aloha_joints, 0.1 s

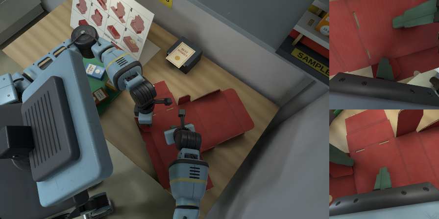R joints 126 28 -98 89 108 -56 -26, 566 -21 18, 5 51 -86, 99 -13 -2, 0. L joints 122 26 -87 103 95 -83 48, 484 40 28, -2 -19 -98, -48 -86 18, 0. Torso joints 338. Base. Camera 379 -268 1003, 18 32 -93, 90 -43 3
[2.135, 0.456, -1.516, 1.792, 1.655, -1.440, 0.837, 0.00, 2.197, 0.485, -1.712, 1.561, 1.884, -0.978, -0.453, 0.00, 0.338, 0.000, 0.000, 0.000]

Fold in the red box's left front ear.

[2.130, 0.460, -1.514, 1.795, 1.656, -1.432, 0.835, 0.00, 2.183, 0.476, -1.722, 1.553, 1.883, -0.977, -0.453, 0.00, 0.337, 0.000, 0.000, 0.000]
